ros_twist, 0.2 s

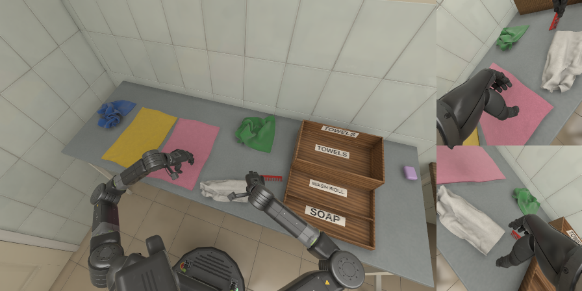R 485 -122 98, 0 0 -100, 92 39 0, 86, tips 15 -2 125, 20 99 126, 4 101 125, -13 99 122, -27 94 107. L 487 198 115, 1 0 -100, -92 40 -1, 50, tips 15 -14 124, 21 -79 125, 4 -79 125, -12 -80 121, -27 -81 110. Base. Camera 140 -170 1010, 48 24 -84, 35 -94 -7

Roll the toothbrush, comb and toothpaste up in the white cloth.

right_twist: {linear: {x: -0.024, y: -0.027, z: -0.011}, angular: {x: -0.01, y: 0.00, z: -0.11}}
right_gripper: {position: 0.072}
right_thumb: {thumb_x: 0.001, thumb_y: 0.044, thumb_z: -0.001}
right_index: {index_x: 0.001, index_y: -0.025, index_z: 0.001}
right_middle: {middle_x: 0.000, middle_y: -0.045, middle_z: 0.000}
right_ring: {ring_x: 0.000, ring_y: -0.047, ring_z: 0.000}
right_little: {little_x: 0.004, little_y: -0.027, little_z: 0.006}
left_twist: {linear: {x: -0.065, y: -0.124, z: -0.025}, angular: {x: 0.00, y: -0.01, z: 0.12}}
left_gripper: {position: 0.050}
left_thumb: {thumb_x: 0.000, thumb_y: 0.000, thumb_z: 0.000}
left_index: {index_x: 0.000, index_y: 0.000, index_z: 0.000}
left_middle: {middle_x: 0.000, middle_y: 0.000, middle_z: 0.000}
left_ring: {ring_x: 0.000, ring_y: 0.000, ring_z: 0.000}
left_little: {little_x: 0.000, little_y: 0.000, little_z: 0.000}
cmd_vel: {linear: {x: 0.000, y: 0.000}, angular: {z: 0.00}}
